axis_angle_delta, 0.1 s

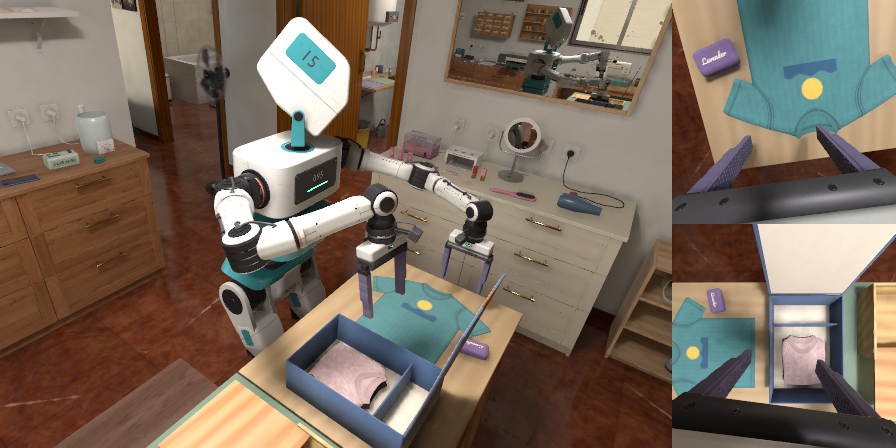R 510 -198 261, 18 0 -98, -16 -99 -3, 112. L 577 225 99, 0 0 -100, -100 2 0, 112. Base. Camera 839 -940 924, -47 73 -50, 82 58 6

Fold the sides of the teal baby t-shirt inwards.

right position: 1.0 2.2 -1.1; rotation: 0.03 0.06 -1.00 7.0; gripper: 10.6
left position: 0.0 0.0 -0.7; rotation: -0.76 0.21 0.61 0.1; gripper: 10.6
base: 0.0 0.0 0.0
